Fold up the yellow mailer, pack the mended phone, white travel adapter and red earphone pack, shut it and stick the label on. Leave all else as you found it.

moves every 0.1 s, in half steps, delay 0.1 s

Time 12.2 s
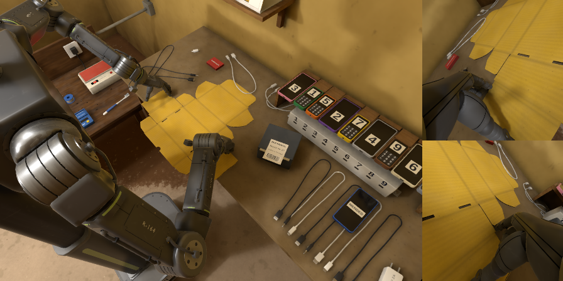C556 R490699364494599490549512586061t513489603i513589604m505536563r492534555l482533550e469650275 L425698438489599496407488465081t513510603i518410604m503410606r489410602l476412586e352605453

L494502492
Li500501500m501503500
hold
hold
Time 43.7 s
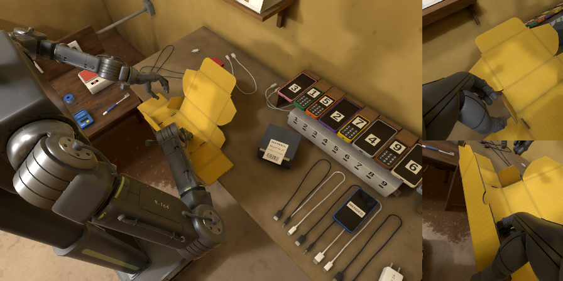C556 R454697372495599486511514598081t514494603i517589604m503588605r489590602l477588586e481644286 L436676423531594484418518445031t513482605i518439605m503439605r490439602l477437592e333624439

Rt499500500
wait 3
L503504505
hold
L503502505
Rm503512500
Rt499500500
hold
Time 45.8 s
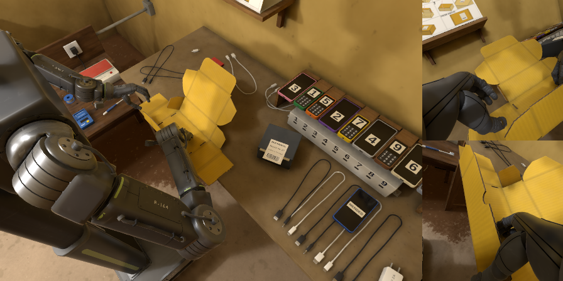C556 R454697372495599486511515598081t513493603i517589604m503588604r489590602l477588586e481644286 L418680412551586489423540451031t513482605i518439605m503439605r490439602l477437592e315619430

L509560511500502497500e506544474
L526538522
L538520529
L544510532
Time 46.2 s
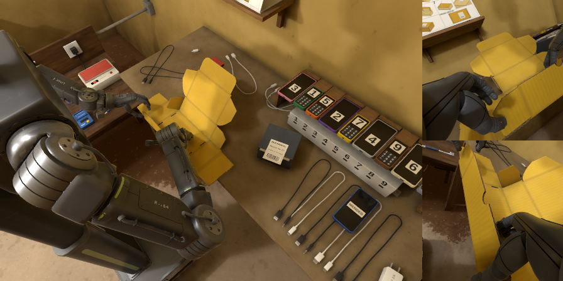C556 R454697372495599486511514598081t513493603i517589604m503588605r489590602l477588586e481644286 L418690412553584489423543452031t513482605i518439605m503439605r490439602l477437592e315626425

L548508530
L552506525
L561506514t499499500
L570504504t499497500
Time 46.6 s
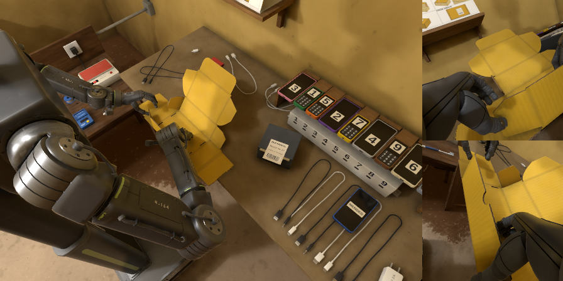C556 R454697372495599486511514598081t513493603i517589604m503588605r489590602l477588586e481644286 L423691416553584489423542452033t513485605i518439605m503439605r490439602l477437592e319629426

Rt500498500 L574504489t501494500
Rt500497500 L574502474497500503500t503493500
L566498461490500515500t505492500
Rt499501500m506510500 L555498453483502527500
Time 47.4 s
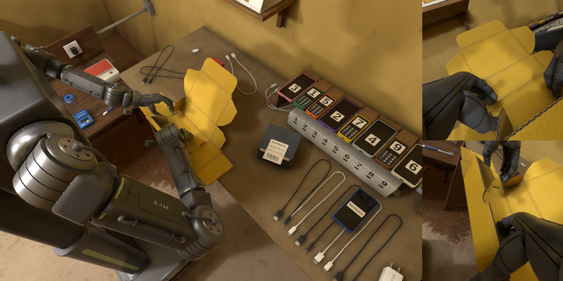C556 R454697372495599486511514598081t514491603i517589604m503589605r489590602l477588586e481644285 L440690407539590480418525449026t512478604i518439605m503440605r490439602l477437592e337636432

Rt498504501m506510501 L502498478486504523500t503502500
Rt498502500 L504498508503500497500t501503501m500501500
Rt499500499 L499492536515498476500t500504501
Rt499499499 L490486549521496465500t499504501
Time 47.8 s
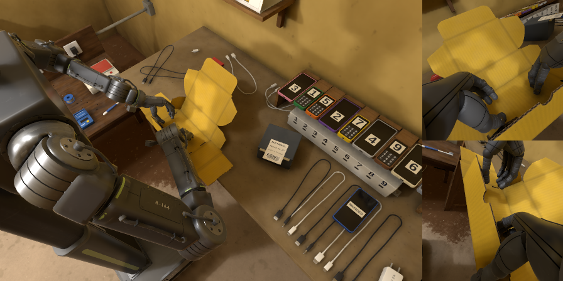C556 R455697372495599486511514598081t513495604i517589604m504589605r489590602l477588586e481644285 L440690402525593472414507449027t516478604i518439605m504438606r490439602l477437592e343635436

Rm504510500 L479478553521492465500t499504500
Rm504511500 L472474552517486467500t498502500
L461472546509476476500t498501500
L455470541500466484500t498500500
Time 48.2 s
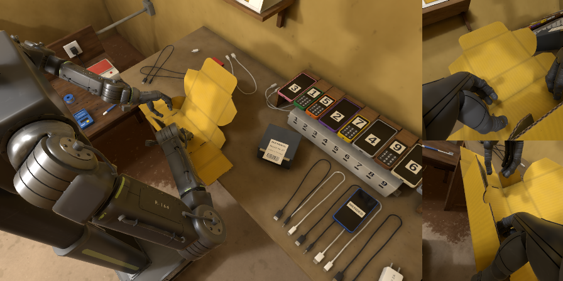C556 R455697372495599486511514598081t513494603i517589604m504588605r489590602l477588586e481644285 L438686410542589483419528448030t515482605i518439605m504439605r490439602l477437592e334634433

Rt500501500 L449472536494460492500e454476490
L449474533490456497500e460478492
L451488521483456499500e468486489
Rm504511499 L453504510476456501500e473496483
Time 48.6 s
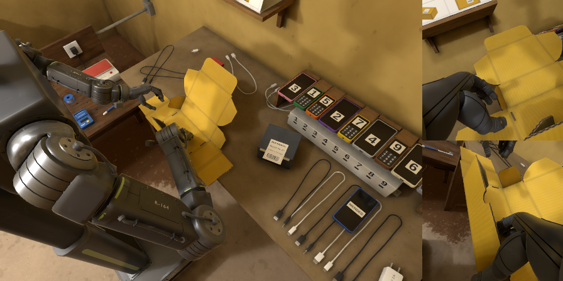C556 R455697372495599486511514598081t513495603i517589604m503589605r489590602l477588586e481644285 L429681416551586492435532431031t513482605i518439605m504439605r490439602l477437592e324630430

L456516500472456500500e477504478
Rt500500501 L457522495469456500500
Rm504511500 L457526492469458500500
Rt501500500 L457526492467458501500
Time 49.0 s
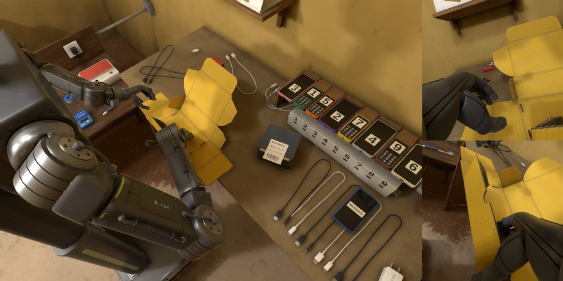C556 R455697372495599486511514598081t513494603i517589604m503589604r489590602l477588586e481644285 L423682416553584491451522416031t513482605i518439605m504439605r490439602l477437592e321630428

Rm504510501 L455526491466458500500
L455528491466458500500
L455528491467458501500
Rt499500500m504510501 L456528490469458500500
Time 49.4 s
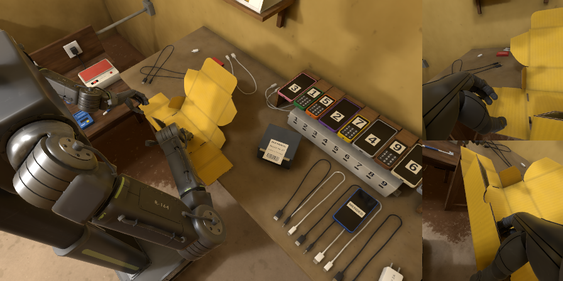C556 R455697372495599486511514598081t514494603i517589604m503589604r489590602l477588586e481644286 L416686414555582489472506404031t513482605i518439605m504439605r490439602l477437592e318631424

L462530492467460496500
Rt499500500m504509501 L471536494465462492500
L483544499465464486500e489506483
Rt499500500 L490548502464466480500
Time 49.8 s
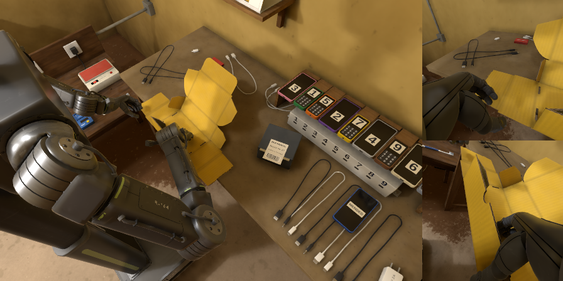C556 R455697372495599486511514598081t514494603i517589604m503589605r489590602l477588586e481644285 L409691412561578486495486401031t513482605i518439605m504439605r490439602l477437592e315632420

L496550502464468478500
L499552502464468478500e483522455
L499552502464468478500e478530432
L499552502464468478500e475534414
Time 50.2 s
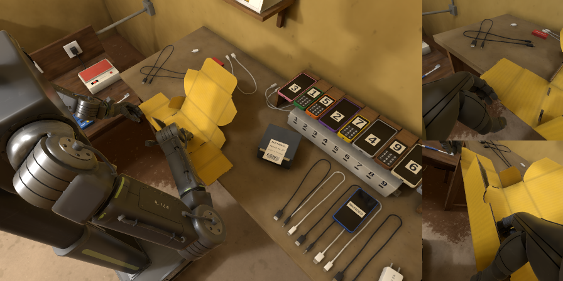C556 R455697372495599486511514598081t513493603i517589604m503589605r489590602l477588586e481644285 L408697412571569484508469405031t513482605i518439605m504439605r490439602l477437592e313633417

Rm505509501 L499552502465468476500e478536401
L500550503465468476500e484536395
L505546504468466476500e493538390
L508540506469464474500e503540385
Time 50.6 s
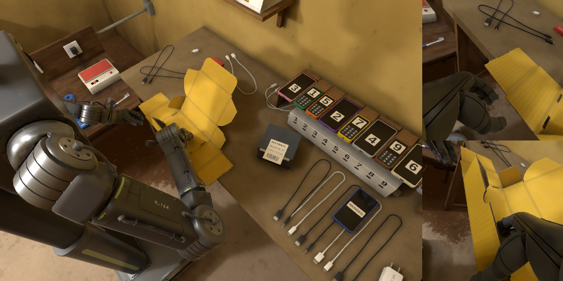C556 R455697372495599486511514598081t513493603i517589604m503589605r489590602l477588586e481644285 L409705411582556485518450415031t513482605i518439605m504439605r490439602l477437592e310639403

L510536506471464476500e514540384
L512534507472466477500e521536390
Rt499501500 L510524506480474483500
hold
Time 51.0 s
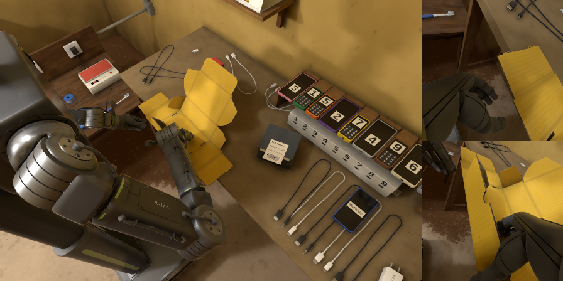C556 R455697372495599486511514598081t513493603i517589604m503589605r489590602l477588586e481644285 L410710412590542493525434429031t513482605i518439605m504439605r490439602l477437592e311645385

hold
Rt499500500
hold
Rm504508501
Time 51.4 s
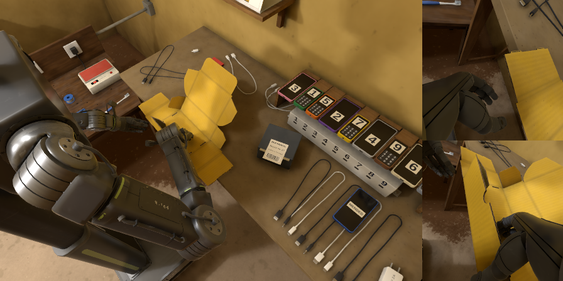C556 R455697372495599486511514598081t513494603i517589604m503589605r489590602l477588586e481644286 L411711412593538497527430434031t513482605i518439605m504439605r490439602l477437592e313647379

hold
hold
hold
Rm505508502
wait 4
Rm504509500
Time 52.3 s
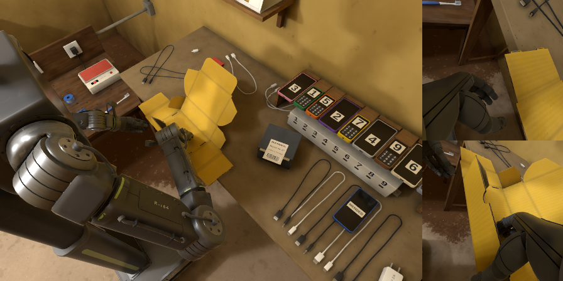C556 R455697372495599487511514598081t513493603i517589604m503589606r489590602l477588586e481644285 L411711412593538497527430434031t513482605i518439605m504439605r490439602l477437592e313647379

hold
hold
hold
hold
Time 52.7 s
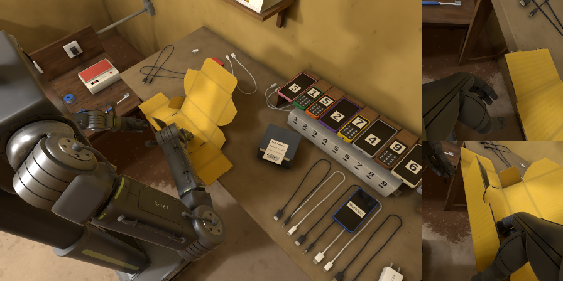C556 R455697372495599487511514598081t513493603i517589604m503589605r489590602l477588586e481644285 L411711412593538497527430434031t513482605i518439605m504439605r490439602l477437592e313647379

Rm505509500
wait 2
Rt500501500
Rt500501500m505510500
Rt501500500
Rt500499500
hold
Rt499500500
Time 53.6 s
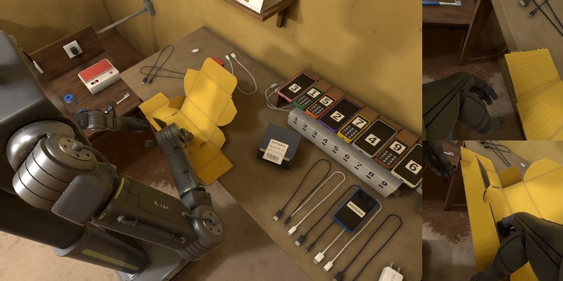C556 R455697372495599486511514598081t514493603i517589604m503589605r489590602l477588586e481644285 L411711412593538497527430434031t513482605i518439605m504439605r490439602l477437592e313647379

hold
hold
hold
hold
Rm505511500
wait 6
Rm505511499
hold
Rt499501500
R495532496486498504500m504511500
R494530495489498504500
R492530494490498502500t499500500
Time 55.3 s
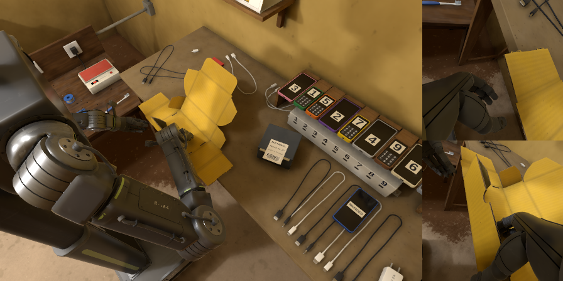C556 R454697372496599487511514598081t513494603i517589604m503590604r489590602l477588586e481644285 L411711412593538497527430434031t513482605i518439605m504439605r490439602l477437592e313647379

hold
Rt499500500
Rm506509500
Rm506508500
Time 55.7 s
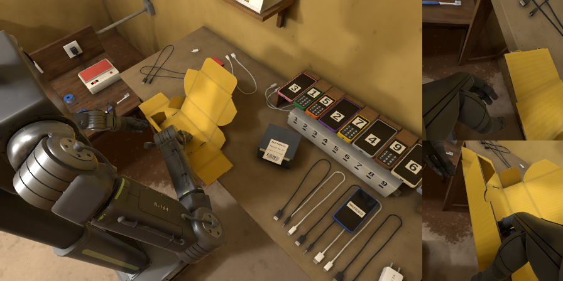C556 R454697371497599488512512599081t513494603i517589604m502592605r489590602l477588586e480644284 L411711412592538497527430434031t513482605i518439605m504439605r490439602l477437592e313647379

R497528500485498506500m506507501
hold
Rm506506501
Rm507506501
Rt501500500
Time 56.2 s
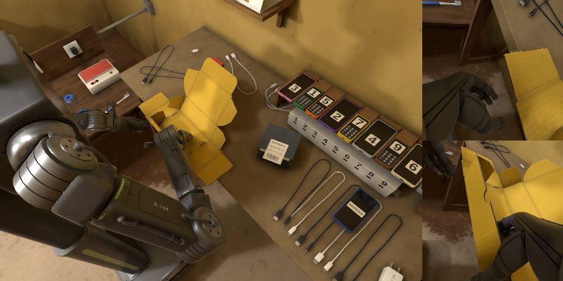C556 R454697371497599488512513599081t513494603i517589604m503592605r489590602l477588586e480644284 L411711412592538497527430434031t513482605i518439605m504439605r490439602l477437592e313647379

Rm507505501
hold
Rm507505501
Rt499500500m507504501
hold
hold
hold
Rm507503501
Rm507503502
hold
hold
Rm507502502
hold
hold
hold
Rm507502502
hold
Rm507501502
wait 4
Rm507501502
Rm507500502
hold
hold
hold
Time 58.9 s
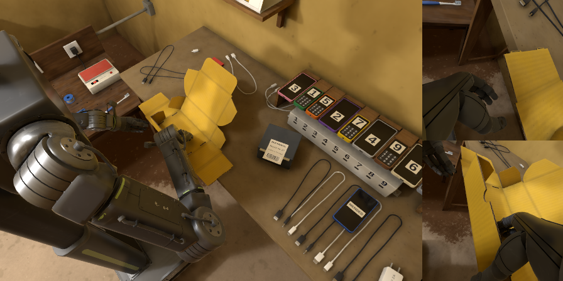C556 R454697372497599488512513599081t513493603i517589604m503590605r489590602l477588586e480644285 L411711412592538497527430434031t513482605i518439605m504439605r490439602l477437592e313647379

Rm506500503
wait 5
L510502513e508508499
R495528496 L519502521e516514500
L527500530e523518498
Rm506499502 L527496530e523518498
L521480525
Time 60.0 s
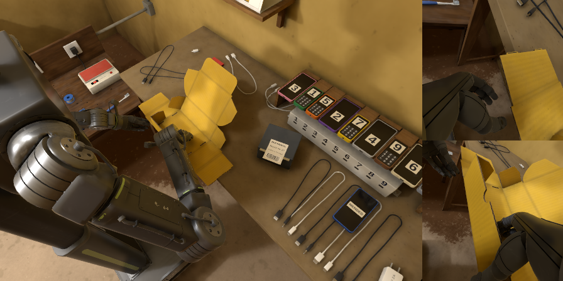C556 R454697372497599488512513599081t513493603i517589604m503590605r489590602l477588586e480644285 L413711414592538497527430434031t513482605i518439605m504439605r490439602l477437592e315648379

L510464519
Rm506499503 L504450511506502502500
L503444505515506504500
L507448504522512505500
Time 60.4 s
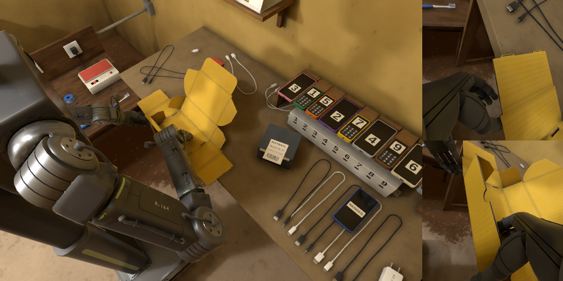C556 R454697372497599488512513598081t513493603i517589604m503591605r489590602l477588586e480644285 L415707417592538497527430434030t510482604i518439605m504439605r490439602l477437592e315649380

L512452502529516506500t503501500
Rm506498503 L513462503533522504500t504501500e491492508
L514470502536526504500t505502500
L514476502536530504500
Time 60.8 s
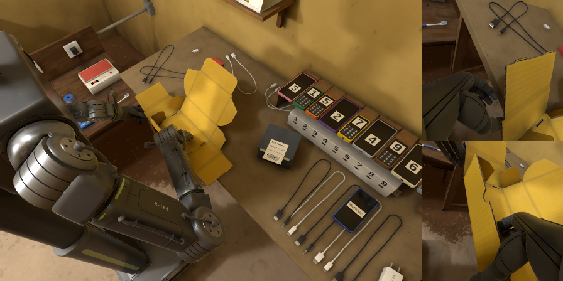C556 R454697371497599488512513598081t514493603i517589604m503591605r489590602l477588586e480644285 L416699417591542496523441422029t510481604i518439605m504439605r490439602l477437592e314647379

Rt499501500m506497503 L514478502537532502500t505502501
Rt499501500 L514480502536534501500
L516482503534536500500t504501501
L517486504530538499500
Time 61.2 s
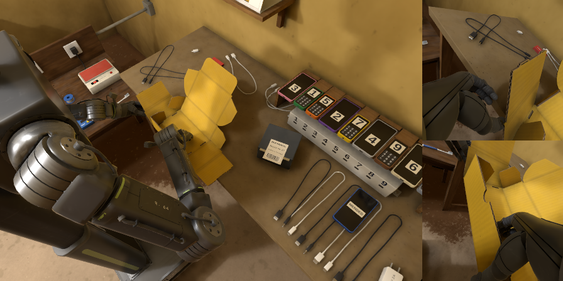C556 R454697372497599488512513598081t513493603i517589604m503590605r489590602l477588586e480644285 L418695417589544489510459409031t513482605i518439605m504439605r490439602l477437592e312646382

L519488505527540496500t503501500
L520490507522542495500
L522490508521544494500
L522490505521544494500t502502500
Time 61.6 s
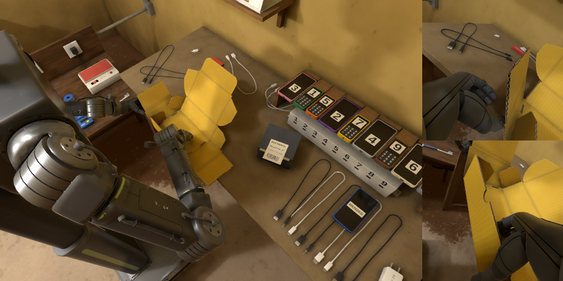C556 R454697372497599488512513599081t513494603i517589604m503590605r489590602l477588586e480644285 L420693417586546478489474404030t514482605i518439605m504439605r490439602l477437592e311644390

L522492505521542494500
L516494503515530497500t501502500
L510496503508518499500
Lt501501500
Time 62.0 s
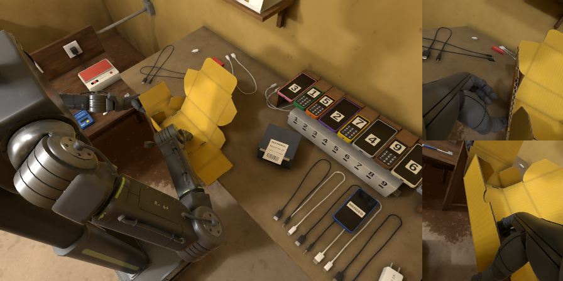C556 R454697372497599488512513599081t513493603i517589604m503590605r489590602l477588586e480644285 L423691417581546464467485407031t514482604i518439605m504439605r490439602l477437592e312641400

L503500503
hold
hold
hold
hold
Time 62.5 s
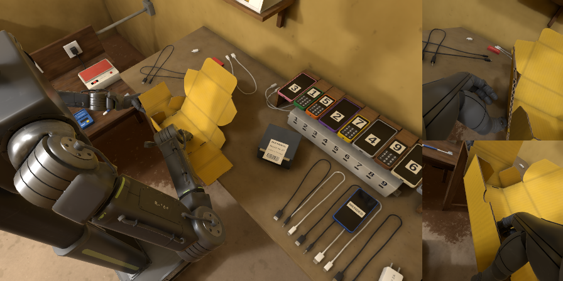C556 R454697372497599488512513599081t513493603i517589604m503590605r489590602l476588586e480644285 L423691417580547462464486408031t513482604i518439605m504439605r490439602l477437592e312641403

L511502509501504498500t502506501i500496501m500496500r500495500l500495500
L518502515504510498500t502513500i500490500m500490500r500490500l500490500
L525500521505514497500t502520500i500485500m500485500r500485500l500488500
L528500523508516496500t501519499l500492499
L528500523508518496500t501516498l500496499
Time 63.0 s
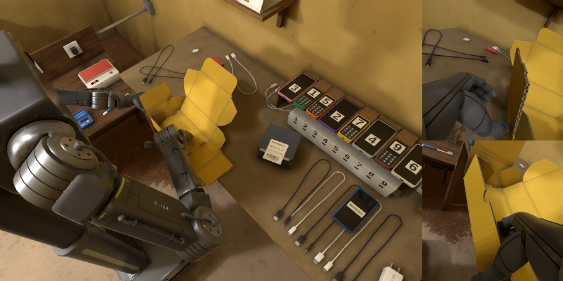C556 R454697372497599488512513599081t513493603i517589604m503590605r489590602l477588586e480644285 L426691419578547459459489409055t513494605i518427606m503427606r490427602l477426592e315641407

L528500523508518496500t501511498l500497499
L535500527505520497500
L546500533505524497500t502502500
L553500539507526495500t503498501
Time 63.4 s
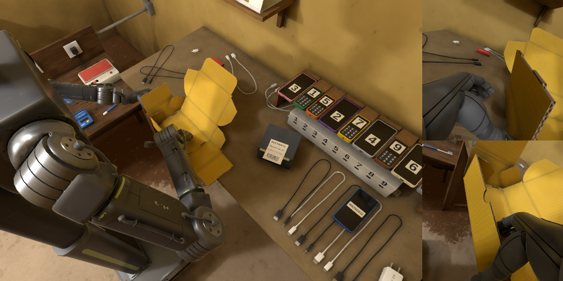C556 R454697372497599488512513599081t513493603i517589604m503590605r489590602l477588586e480644285 L429691421575547454451493413072t512508603i518423605m503424606r490423602l477422591e318640413

Rt500500501 L555500541507528495500t503495501
L555500541507528495500t503494501
Rt500501500 L555498541507530498500t502493501
L557498538504536498500t502494500
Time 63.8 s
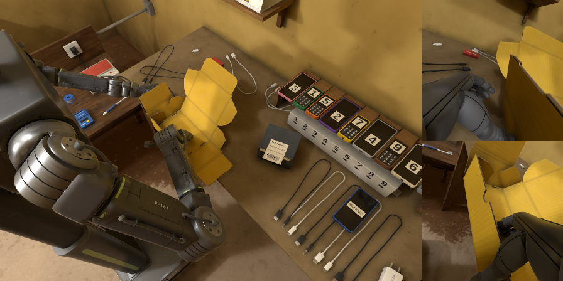C556 R454697372497599488512513599081t513492603i517589604m503590605r489590602l477588586e480644284 L437691426569546445439498421068t513504604i518423605m503423606r490423602l477422590e327639424

L557498532503542500500t502494500e587476568
L550502515498544499500t502495500e581486550
L542504496495542496500t501496500e574498530
L536506478493540496500e567506517
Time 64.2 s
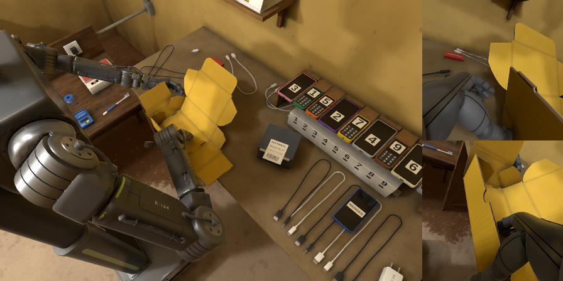C556 R454697372497599488512513599081t513493603i517589604m503589605r489590602l477588586e480644285 L446691431557546432423500436062t513498604i518423605m503423606r490423602l477422590e340635435

L530506470491536495500t501498501e560510509
L514504470493526496500
L498500472
L483498473
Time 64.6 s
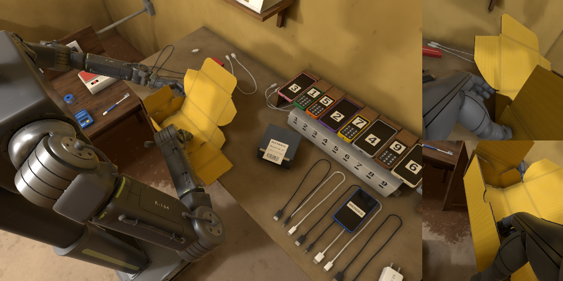C556 R454697372497599488512513599081t514493603i517589604m503589605r489590602l477588586e481644284 L450691427543542420412500452061t513496604i518423605m503423606r490423602l477422590e349636437

Rm505499502 L476496472t501501500
L472496474
Rt499500500 L472496474t502502500i500501500
L474494475500496500500
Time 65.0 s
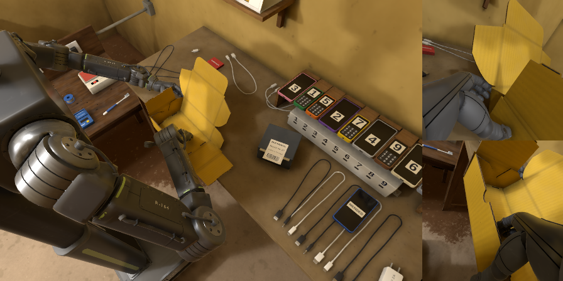C556 R454697372497599488512513598081t514493603i517589604m503589605r489590602l477588586e481644285 L446690422541541419411500455061t512496605i518422605m503423606r490423602l477422590e345635436

L478496476500494500500t502502500i499503500
L485498480500492500500
L494500482
Rt498501500m505500503 L500502482i500504501
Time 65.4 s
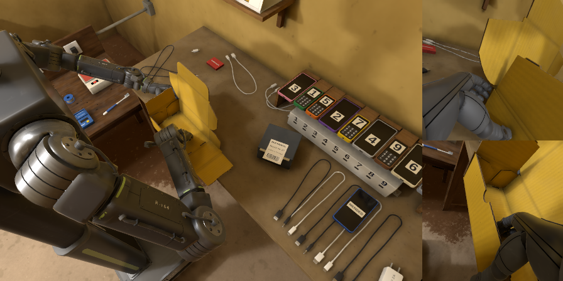C556 R454697372497599487512513598081t514493603i517589604m503589605r489590602l477588586e481644285 L443690419543542420412500452062t511497604i517422605m503423606r490423602l477422590e341635436

L505502481498494499500t504501500
L503500484498484499500t504501500i500505501
L499500489498474499500t505499501
Rm506501503 L495500491500466500500t507498501
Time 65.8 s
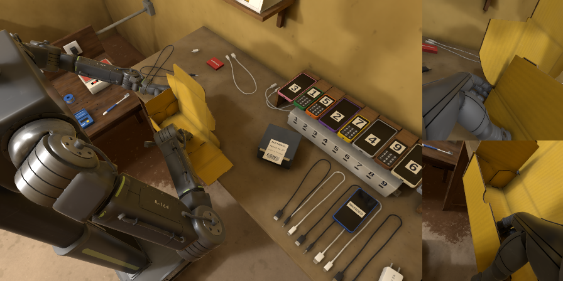C556 R454697372497599487512513598081t513494603i517589604m503588605r489590602l477588586e481644284 L443689419545541421413500450065t509500604i517422605m503423605r490423602l477422590e340635435

Rm506502503 L495502493500460500500t508497501i500504500
L495502493500458500500t505493501i500502500m500501500r500504500l500504501
Rt500500501m506503503 L495502493500458500500t505486501i500504500m500503499r500505500
L498502493500468500500t505488501i500502500m500503500r500499500l499500500
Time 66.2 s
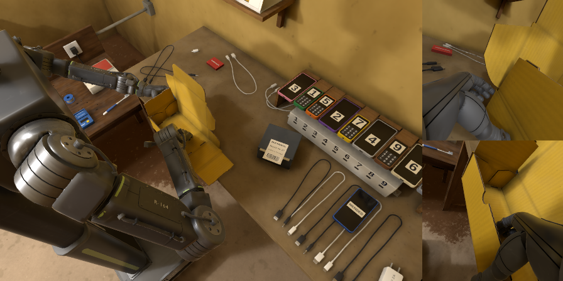C556 R454697372497599487512513599081t513494603i517589604m503588605r489590602l477588586e481644284 L441689420558541430423500436064t508501604i517425606m503423606r490424602l477423591e334637430

Rt500501500 Lt506498501i500497500m500499500l500498500
Rm506503502 Lt508499501
Rm506503502 Lt509500501l500499500
Rm506504501 Lt510499501l500499500
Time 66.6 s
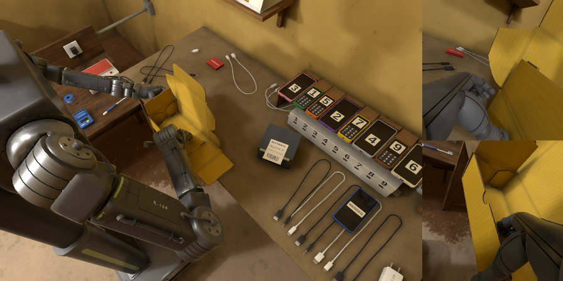C556 R454697372497599488512513598081t513493603i517589604m503588606r489590602l477588586e481644284 L440689420566542437431500428062t507498604i517424606m504424605r490423602l477423591e329639425

Rm506505501 Lt511498501
Lt512498501
Rm506506500 Lt513498501
Lt513497501
Rt501500500 Lt514497501
Rm506506501 Lt515496501
hold
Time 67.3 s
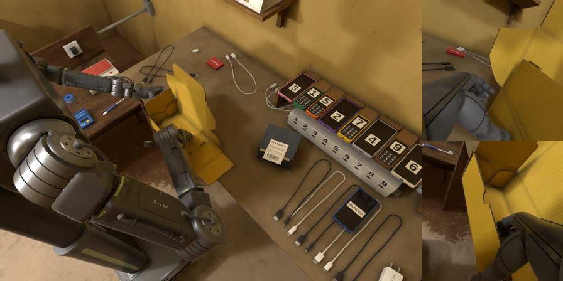C556 R454697372497599487512513598081t514493603i517589604m503588605r489590602l477588586e481644284 L440689420566542437431500428063t509499604i517423606m503423605r490423602l477423591e329640425

Rm507507501 Lt516496501
Rt499500500 L513502490498494499500t517496501
Lt517495500
Rm507508501 Lt518495500
hold
Lt519494500
hold
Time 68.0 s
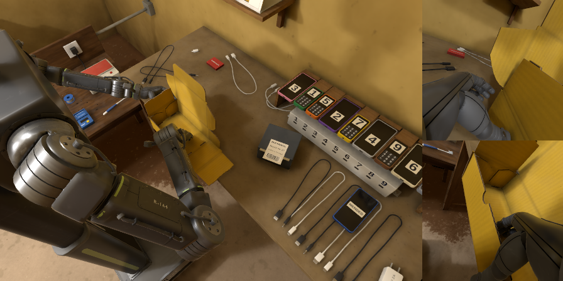C556 R454697372497599487512513598081t514493603i517589604m503588605r489590602l477588586e481644285 L440689420566542438431501427063t510499604i517423606m503423605r490423602l477423591e329640424

Rm507509501 Lt520493500
Rt499500500
Lt520493500
Lt521492500
hold
Lt522492500
hold
Lt522492499
Rm507510500 Lt522492499
hold
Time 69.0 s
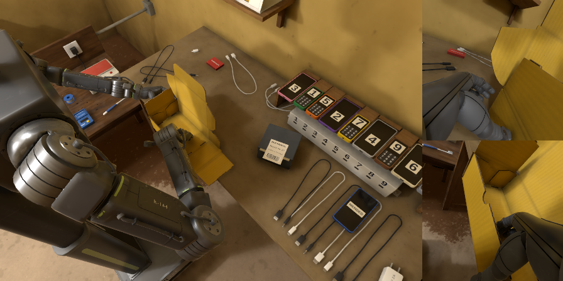C556 R454697372497599487512513598081t513493603i517589604m503589605r489590602l477588586e481644284 L439690421566542438431501427062t511497604i517423606m503423605r490423602l477423591e329640424

Lt522494499
Rm508510500 Lt523494499
Rt499500500 Lt523495499
Lt522496499
hold
Lt521497499
Lt521498499
Rm509511499
Lt521499499
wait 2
Lt520500500
hold
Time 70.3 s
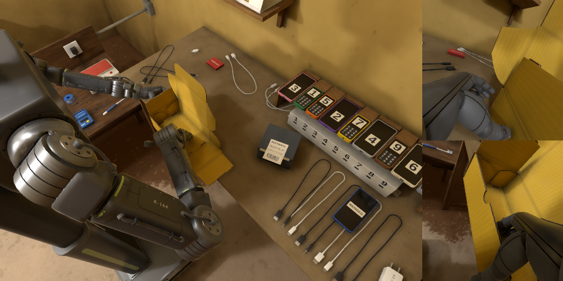C556 R454697372497599487512513598081t513493603i517589604m503589605r489590602l477588586e481644284 L440690421566542438431501427060t512496605i517423606m503423605r490423602l477423591e329640424

Lt520500499
hold
Rm510511499 Lt520501499
hold
Lt519501500
Lt519501499
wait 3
Rm510511500 Lt518501500
hold
Lt518502500
Rm510511499
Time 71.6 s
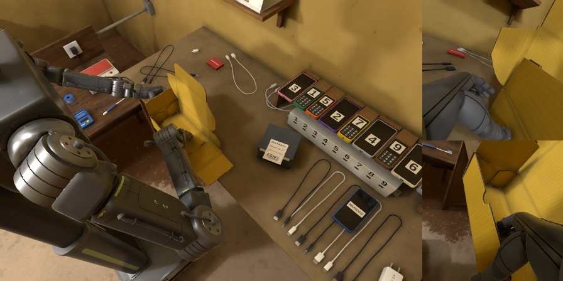C556 R454697372497599487512513598081t513493603i517589604m503589605r489590602l477588586e481644284 L440690421566542438431501427062t511498604i517423606m503423605r490423602l477423591e329640424

hold
Lt517502499
Rm510512499
hold
hold
hold
Rm510512498
Lt517502500
hold
Rm510513499
Rm510512499
hold
Lt516502500
hold
hold
hold
hold
Rm510512499
hold
hold
Lt516501500
hold
hold
hold
Rm510511499
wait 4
Lt515502499
Rm510511500
Lt515504499i500498500m500498500r500498500l499497499
Lt516508500i500494500m500494500r500494500l499494497
L513500487t517509500
